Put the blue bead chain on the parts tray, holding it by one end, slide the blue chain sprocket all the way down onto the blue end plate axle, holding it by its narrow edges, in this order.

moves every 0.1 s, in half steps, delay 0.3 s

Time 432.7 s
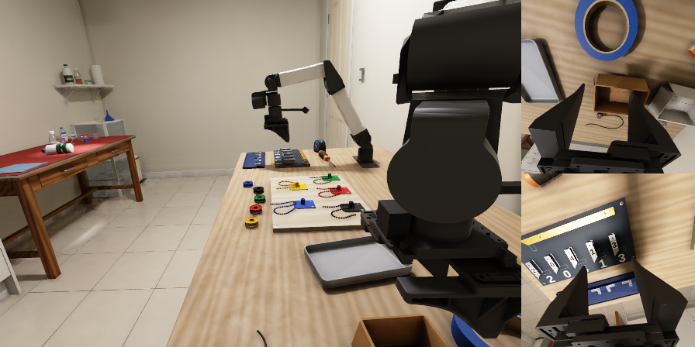C518 R527557538503600499490500401075 L553559303500600499489499401075

hold
L496500511
L489502528500500500493
L478502554
L469502578499498502495
L461502595499498504500
L458504604501498504495
L456508606
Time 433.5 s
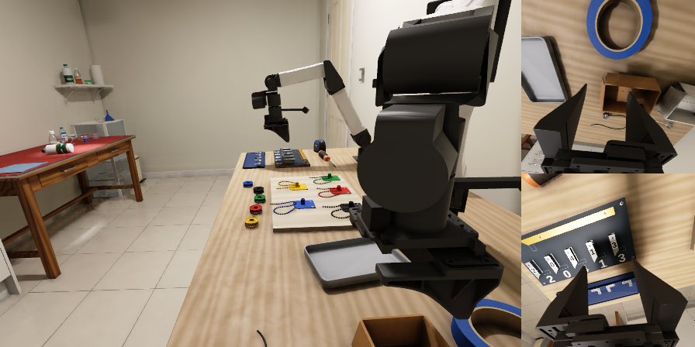C518 R527557538503600499490500401075 L550560311500600499490499401063

L457510608499498502495
L456510612499498502500
L457506614501498503495
L458506612501498503500
L461506609499498502495
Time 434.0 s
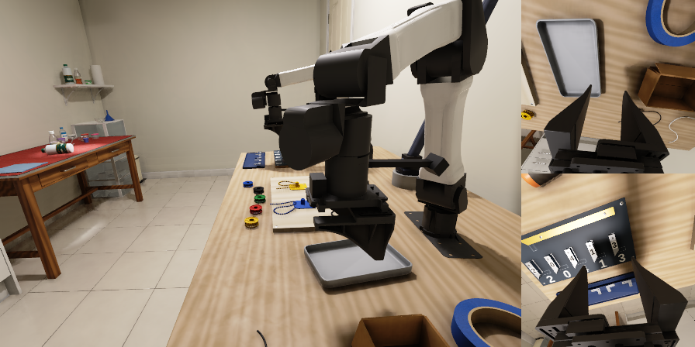C518 R527557538503600499490500401075 L538562337498600499491499400053

L461506607499498502500
L461506607499498502494
L459508607499498502500
L456510610501498503495
L454510611
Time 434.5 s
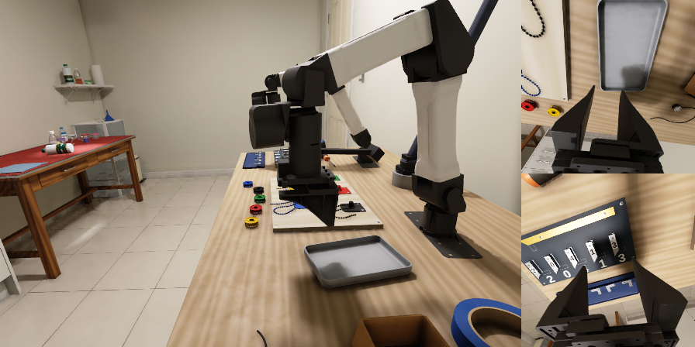C518 R527557538503600499490500401075 L528563365495600500493499400037

L456510612499498502495
L456508612
L458506611499498502495
L457506608
L459506607499500502500
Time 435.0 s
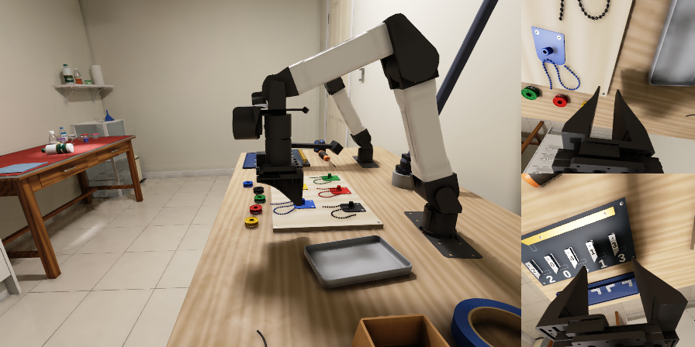C518 R527557538503600499490500401075 L516566392493600500495500400027

L464518591499500502500
L476536568
L487542540
L494534519501500498497
L496518507500500500497
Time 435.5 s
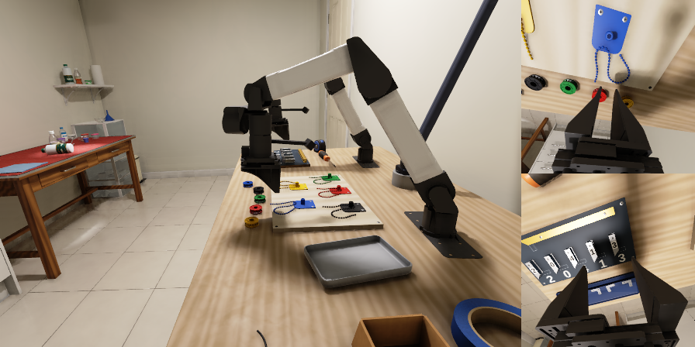C518 R527557538503600499490500401075 L506569417490600501496500400022

L499510504
hold
hold
L503508499
L500514500500502500500
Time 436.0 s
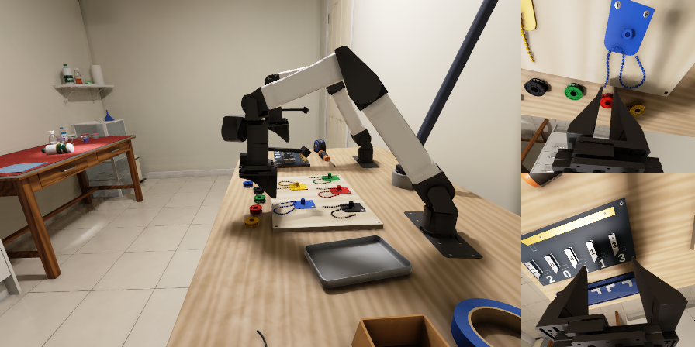C518 R527557538503600499490500401075 L505574421490600501496501400019

L497518503499506502500
L496522507501510503500
L494522504501510503500
L495524503501508503500
L497526503501506503500
L499522502
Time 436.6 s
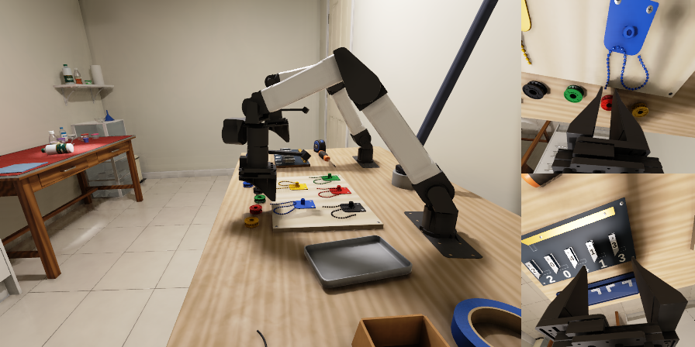C518 R527557538503600499490500401075 L504576422489599502493501400019

L502518501
hold
L502514501501500498481
hold
L503514505501502498500
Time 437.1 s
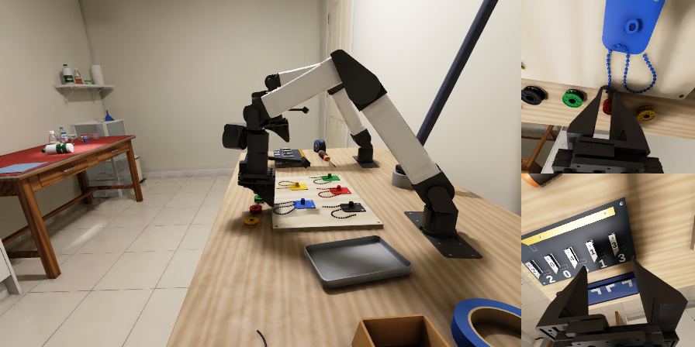C518 R527557538503600499490500401075 L503580422487599503489502401019

hold
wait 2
L503496503
L503476503
L503446505502502501500
L500420506503502505500
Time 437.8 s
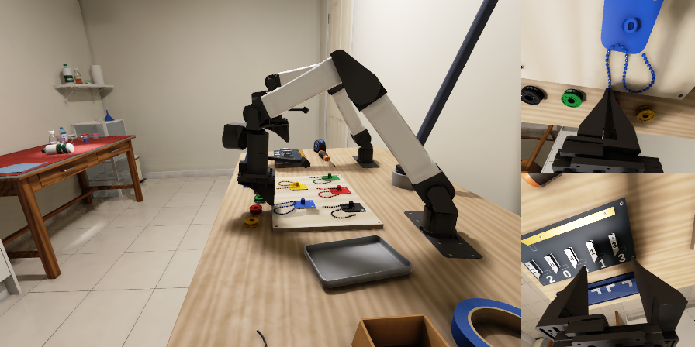C518 R527557538503600499490500401075 L503580421487599503489501401002

L501400504505500512500
L504388501508500515500
L510382495510500520500
L513380492513500525500
L514382490513500525500
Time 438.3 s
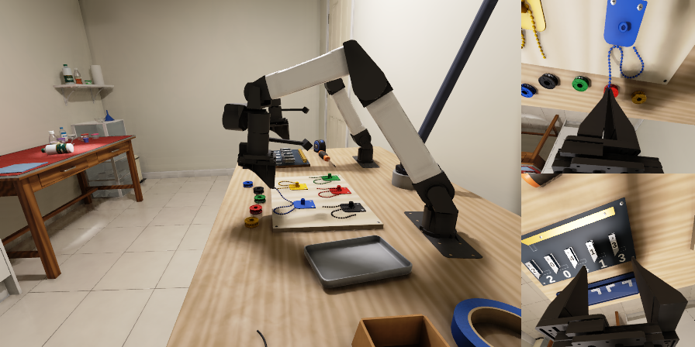C518 R527557538503600499490500401075 L503564421484599504489502401002

L512384489513500525500
L512384489512500527500
L513384487514500528500
L512388489515500526500
L512396489514498523500
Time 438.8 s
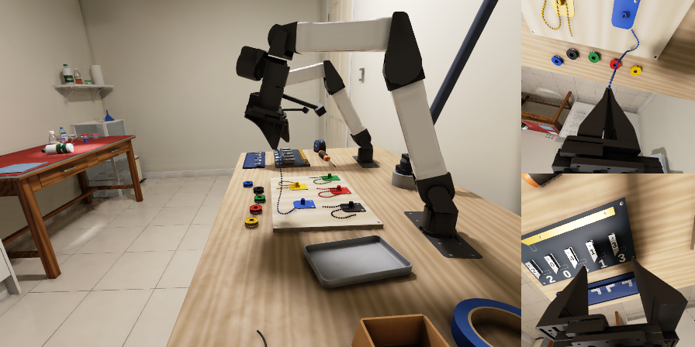C518 R527557538503600499490500401075 L506536419464592513488510401002

L511420491509500518500
L510444495506500513500
L507470498
hold
hold
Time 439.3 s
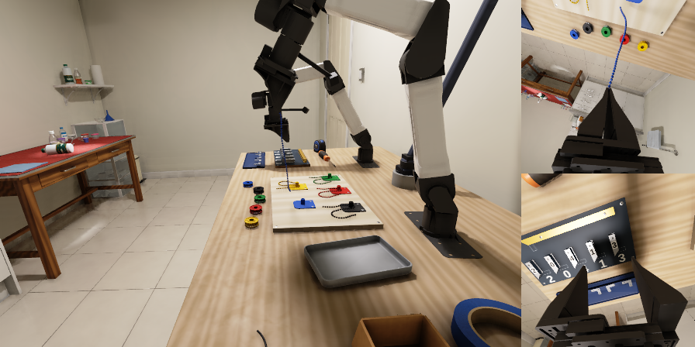C518 R527557538503600499490500401075 L508512417447582521486517402002

hold
hold
hold
hold
hold
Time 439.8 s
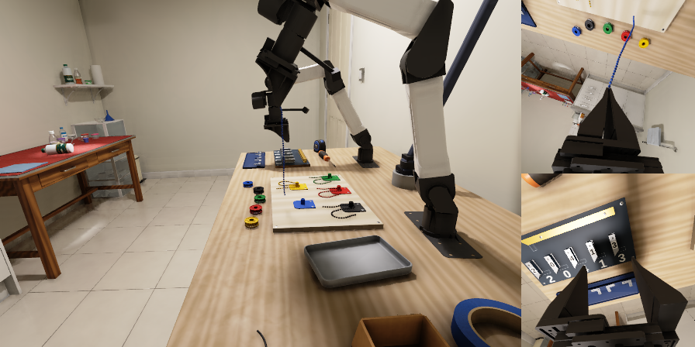C518 R527557538503600499490500401075 L509510417446581522486517402002

hold
hold
hold
hold
hold
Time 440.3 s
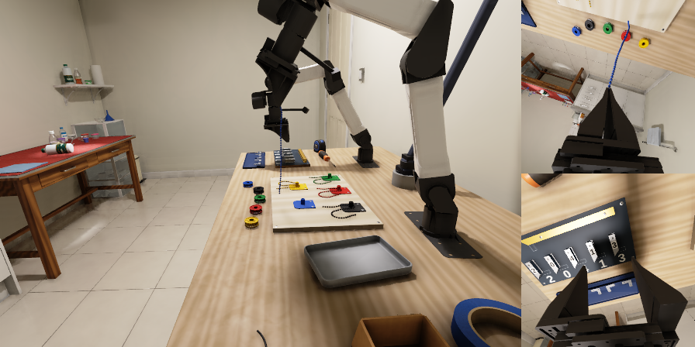C518 R527557538503600499490500401075 L509510417446581522486517402002

hold
hold
hold
hold
hold
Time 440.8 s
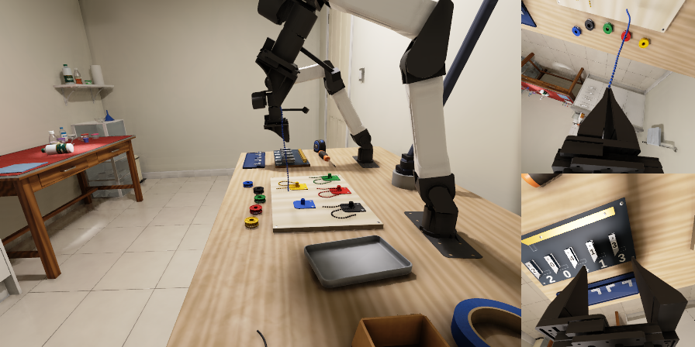C518 R527557538503600499490500401075 L509510417446581522486517402002

hold
L507496485502496501500
L514496469502490501500
L523498449502482501500
L526500431501476503500
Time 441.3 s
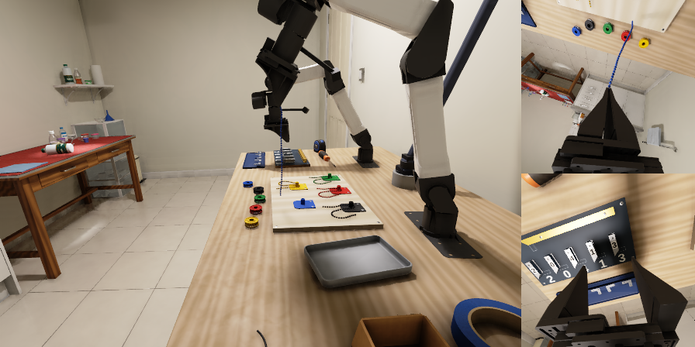C518 R527557538503600499490500401075 L509510417446581522486517402002

L533500412499468502500
L537500398499464504500
L538498395501462504500
L541500393501460504500
L541498393501460503500
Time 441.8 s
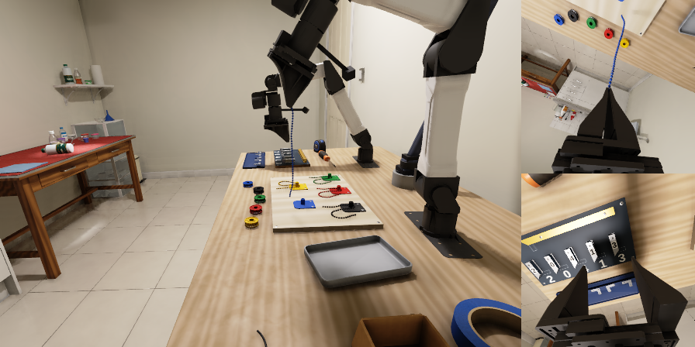C518 R527557538503600499490500401075 L515510400442581510506517402002

L543498392501460503500
L545498393501460504500
L546504395499462502500
L539518405500464500500
L531538417503470497500
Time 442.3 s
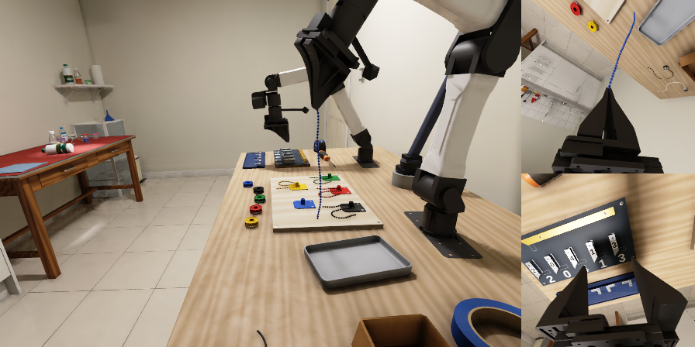C518 R527557538503600499490500401075 L525509373439579490538518409002

L523562449505480491500
L514580477506490487500
L511590493507496485500
L513592500507498485500
L518594504507498485500
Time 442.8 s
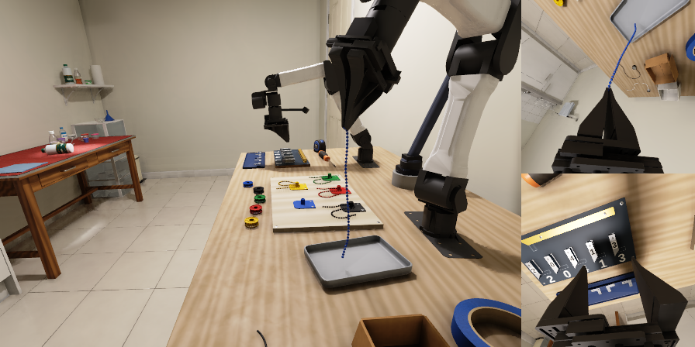C518 R527557538503600499490500401075 L533518353446581477560517422002

L523600505507496483500
L528602505509496484500
L528602503509496484500
L527600502507496483500
L523598505507496483500
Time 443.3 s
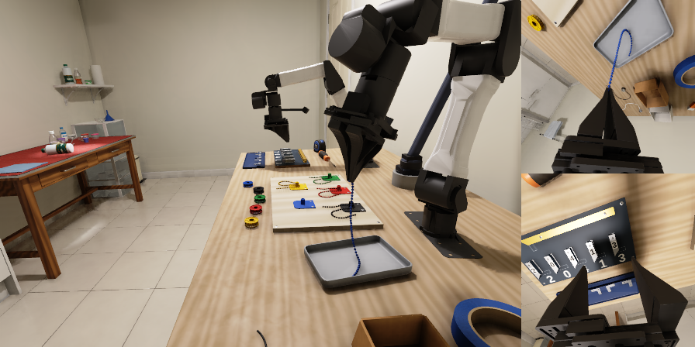C518 R527557538503600499490500401075 L537542354458589481564514424002

L522596505507498483500
L520592504507498485500
L516582503506498487500
L511572504506498487500
L508556502506498489500
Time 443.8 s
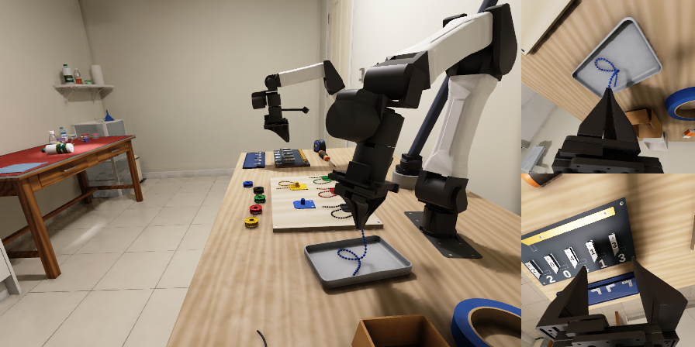C518 R527557538503600499490500401075 L543567354471595487567510426002

L506540500502498492500
L504522499
hold
hold
hold
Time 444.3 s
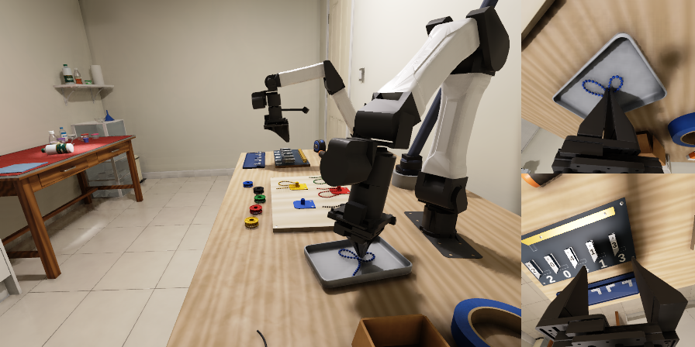C518 R527557538503600499490500401075 L544581355479597490568507427002

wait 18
L504506499501500498518
hold
hold
hold
L504500501
L504482499
L502458501501500498500
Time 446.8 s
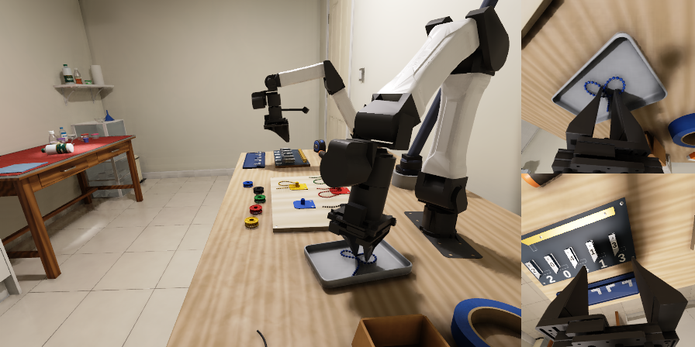C518 R527557538503600499490500401075 L545581355479597490568508427020

L494430511499506502500
L485424527498514506503
L473448552498528508500
L462476572499536508500
L460492580500540506500
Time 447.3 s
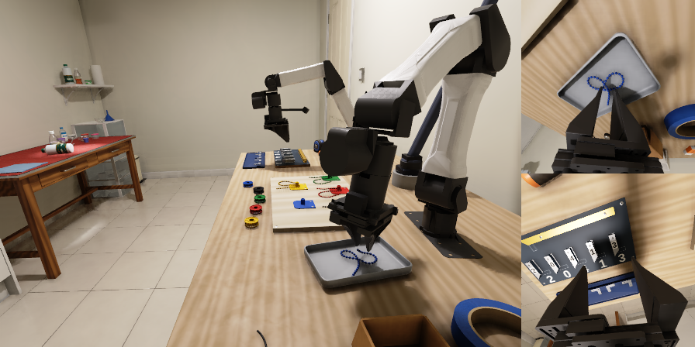C518 R527557538503600499490500401075 L545573356479597491567507426020

L459496577499540508505
L456496578499540510500
L456498578499540510500
L457498583499542510500
L459498581499540508505
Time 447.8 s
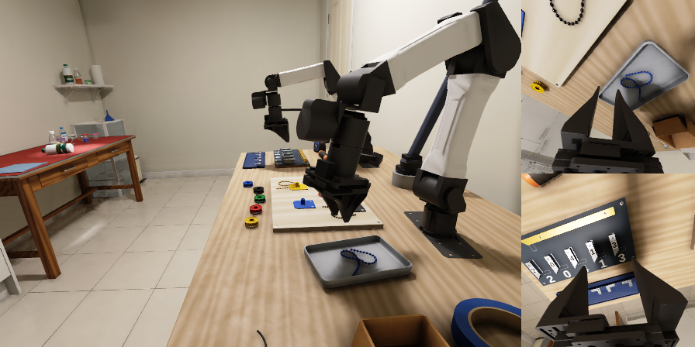C518 R527557538503600499490500401075 L536567373472596497543510410028

L460498580499540508500
L460498578499540508500
L460498578499542508500
L460498580499542508504
L461498582499540510500
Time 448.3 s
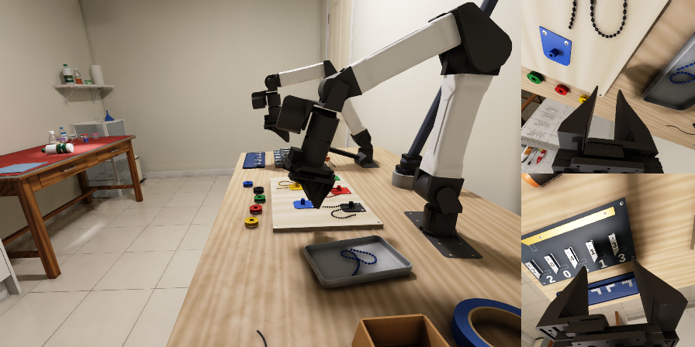C518 R527557538503600499490500401075 L526567392465593508510512401033

L461498582499540508503
L461498582499540508500
L459500581499540508500
L459500581499542508500
L459500581499542508505
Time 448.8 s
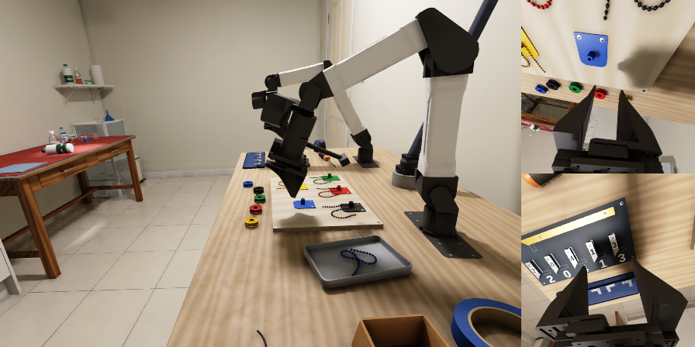C518 R527557538503600499490500401075 L516566412462591520474510404040

L462500580499540508500
L464502581499540508500
L462502580499540508500
L462502580499540508504
L464500579499540508500
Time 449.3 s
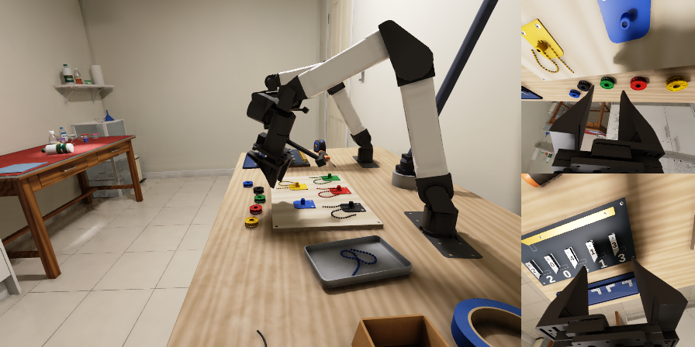C518 R527557538503600499490500401075 L505566432464588532443506418045

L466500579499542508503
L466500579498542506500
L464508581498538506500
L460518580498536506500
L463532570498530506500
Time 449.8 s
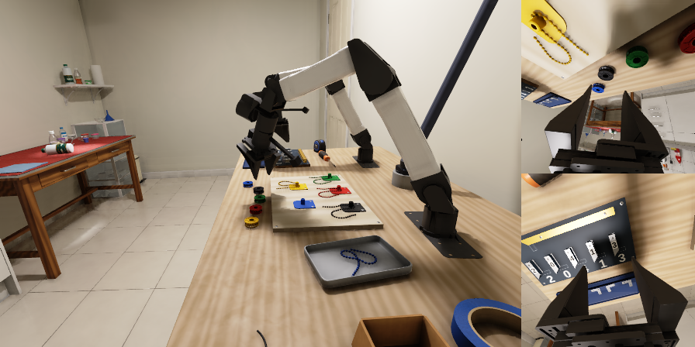C518 R527557538503600499490500401075 L496566451470585543418500443052

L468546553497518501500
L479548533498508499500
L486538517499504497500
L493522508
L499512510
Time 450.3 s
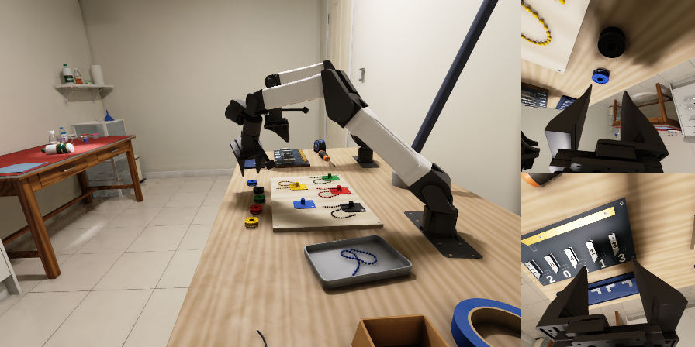C518 R527557538503600499490500401075 L485570469477584550406494466052

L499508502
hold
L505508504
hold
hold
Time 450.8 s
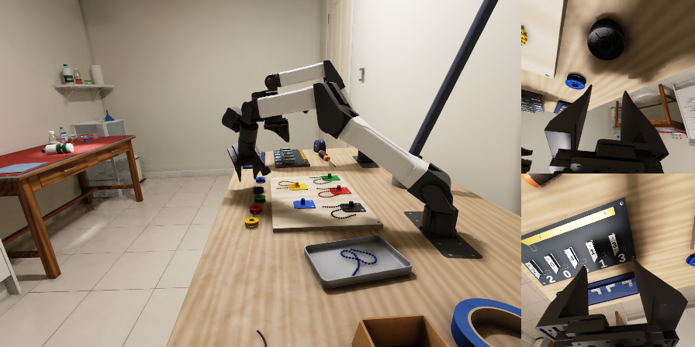C518 R527557538503600499490500401075 L483575471478584550406495467052

L510500507500506500500
L518494516500512500500
L528488524498518499500
L534482530500522500497
L533490534502524501500
L534504532500524500500
L529510526499520502500
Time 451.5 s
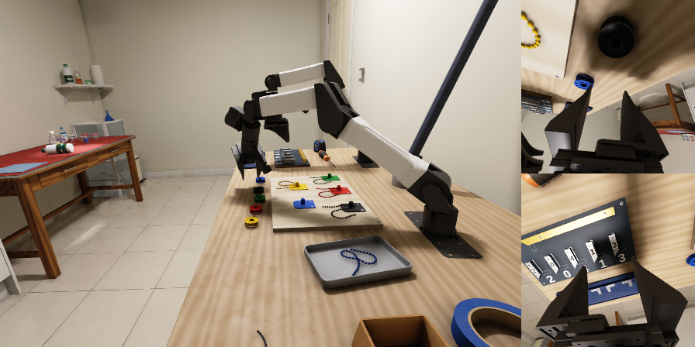C518 R527557538503600499490500401075 L487573474482584551403494476052

L524512522499518502500
L517514514500512500500
L511508510500508500500
hold
L505502504
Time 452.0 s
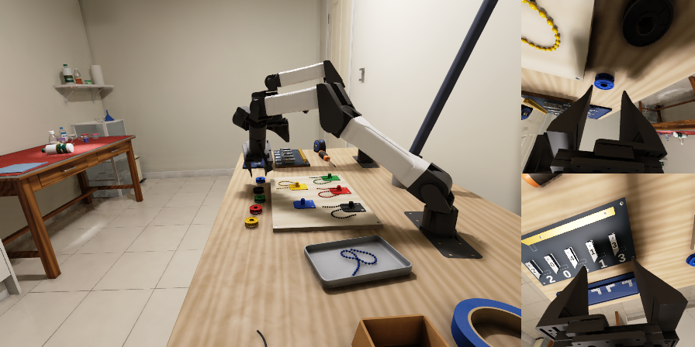C518 R527557538503600499490500401075 L494575481490584553400493493049

hold
hold
L504504501
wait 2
L503510509501502498500
L504520514
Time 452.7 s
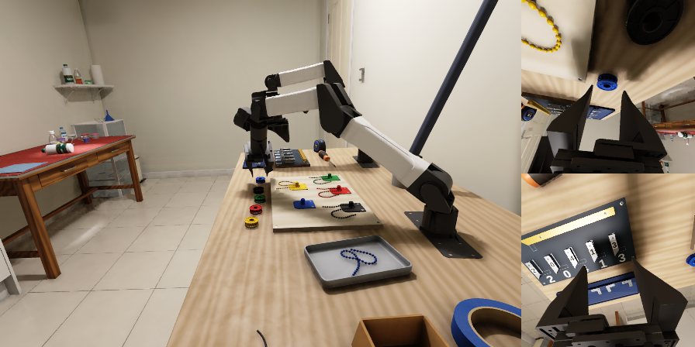C518 R527557538503600499490500401075 L494575482491584553400493495049

L503522511501502498500
L503518505
L503514503
hold
L504510501
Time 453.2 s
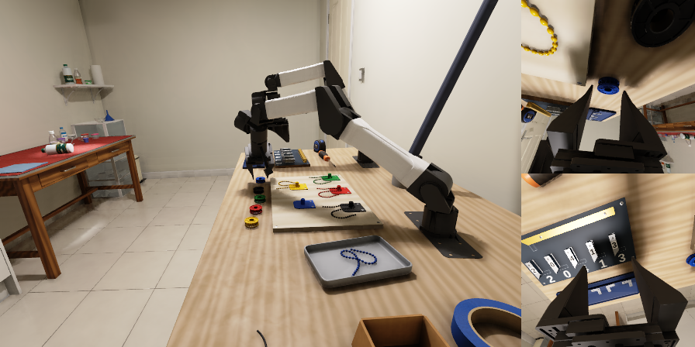C518 R527557538503600499490500401075 L495578483492584554400494496049

hold
L504506501501500498460
L504506501501500498460
L506506502498502499460
hold
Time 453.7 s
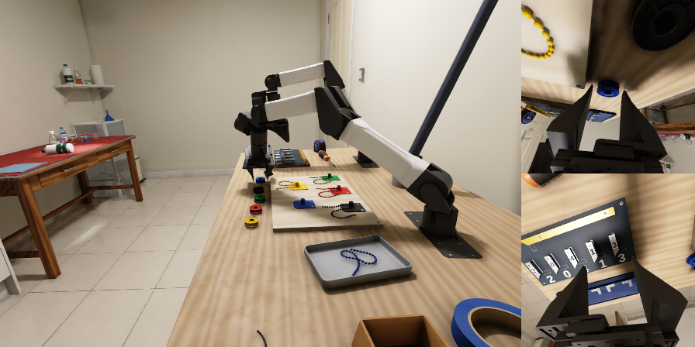C518 R527557538503600499490500401075 L495579484492584554400494495049

L499500502500500500500
hold
L503502505500500500490
L501504503500500500490
L500504500500500500490
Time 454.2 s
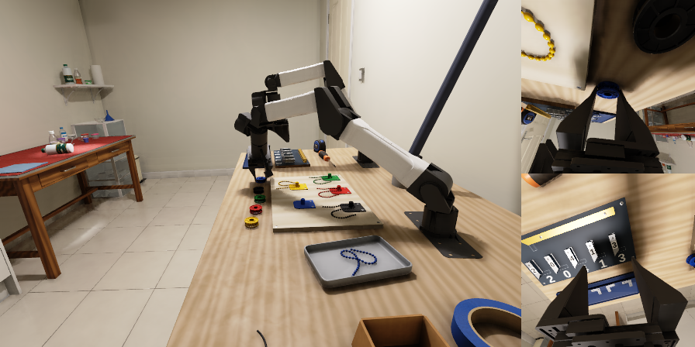C518 R527557538503600499490500401075 L495580483493584553400494496035

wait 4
L503488499
L503472497
L509450490500500500500
L513438479501498503500
L520444456501496503500
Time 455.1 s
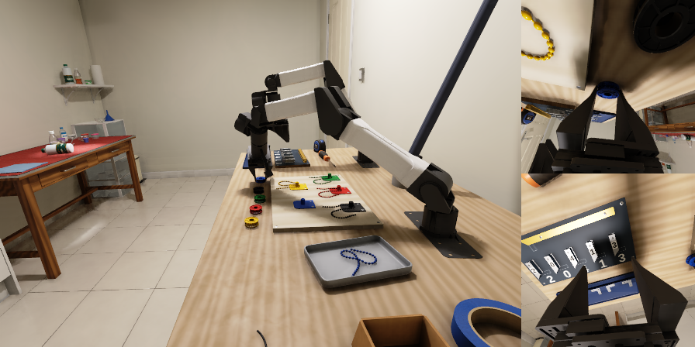C518 R527557538503600499490500401075 L495579483493584553400494495035

L526462439501494503500
L524480438
L520490452502496501500
L514496469
L510496482500498500500
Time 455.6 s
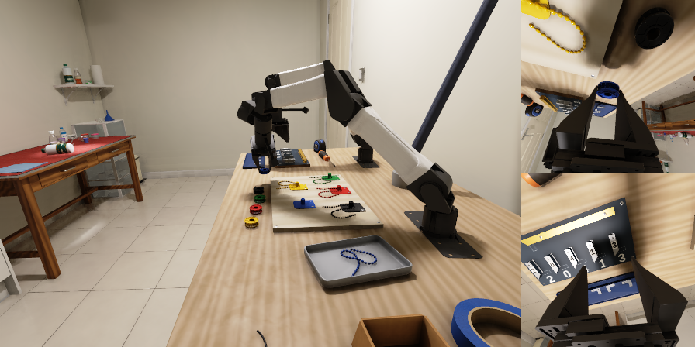C518 R527557538503600499490500401075 L499569475492584553400494493035

L505494491
hold
hold
hold
L504492482501498503500
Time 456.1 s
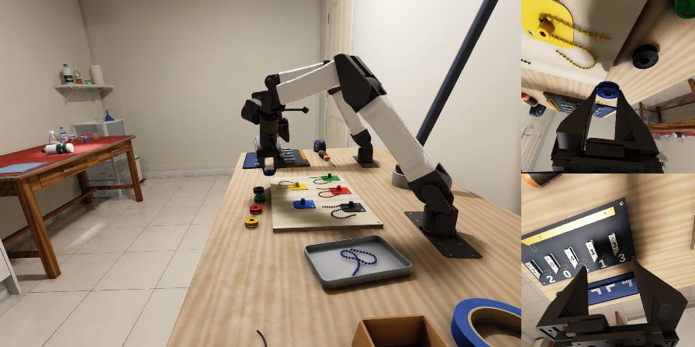C518 R527557538503600499490500401075 L503568468491585552401495491035

L514490464501494503500
L528490438502490501500
L538490420502488501500
L550492405500486500500
L552492403500484500500
L555494400500484500500
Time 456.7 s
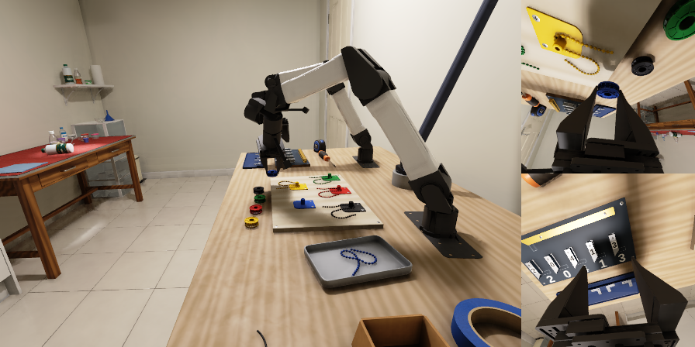C518 R527557538503600499490500401075 L506567461489584552401494488035

L553496399500484500500
L551500401500484500500
L546504410502486501500
L531516430502490501500
L513526452
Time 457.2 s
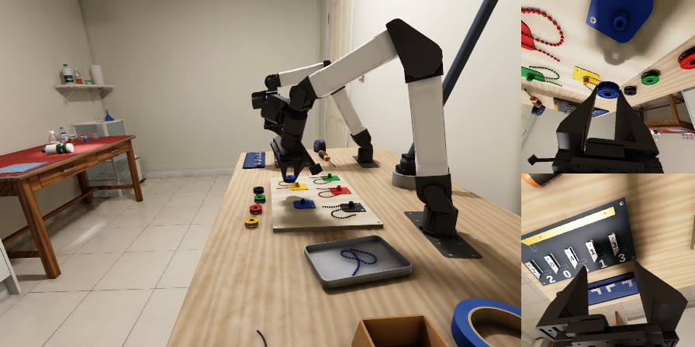C518 R527557538503600499490500401075 L518566437482585550403495475035

L500524473499498502500
L496516486
L496508494
L497504497
hold
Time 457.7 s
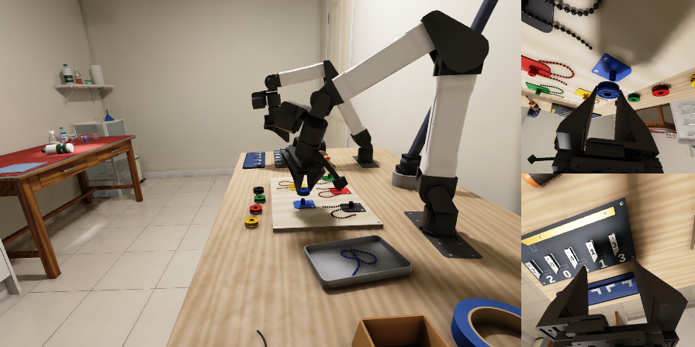C518 R527557538503600499490500401075 L525570421478585548406495467035

hold
L499508497501500498500
L497514495
L499518496
L501520498
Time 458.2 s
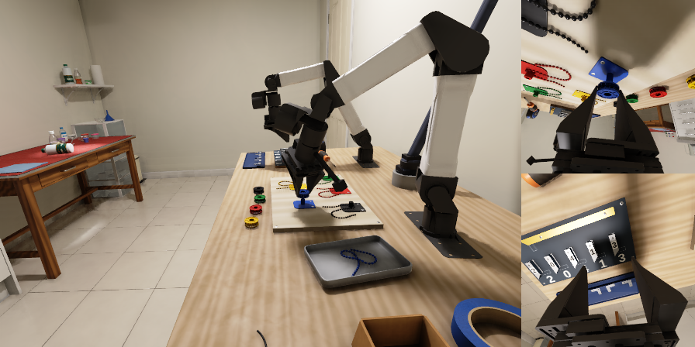C518 R527557538503600499490500401075 L524571420477584549406494467035

L500522500
L500530500
L505538497
L508546494
hold
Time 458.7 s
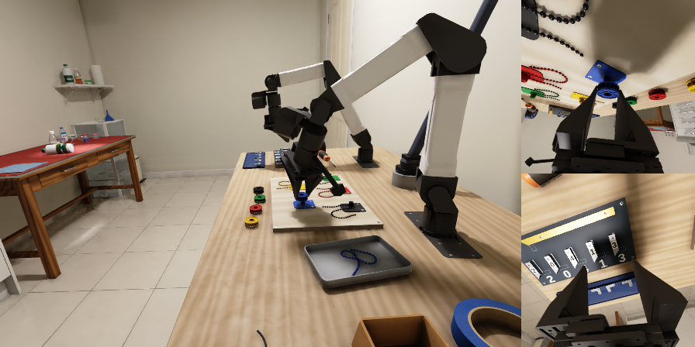C518 R527557538503600499490500401075 L523573420476584550406493467035

hold
hold
L519520485
L522496484
L528492486
L520492490
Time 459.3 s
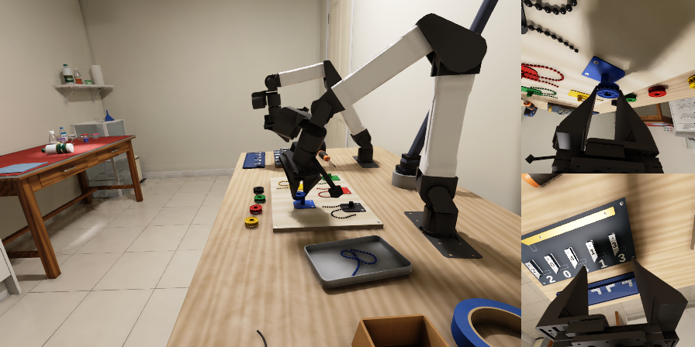C518 R527557538503600499490500401075 L522573421474582551406491467035

L511498493
L503508497
L500518500
L500524500
L506534496
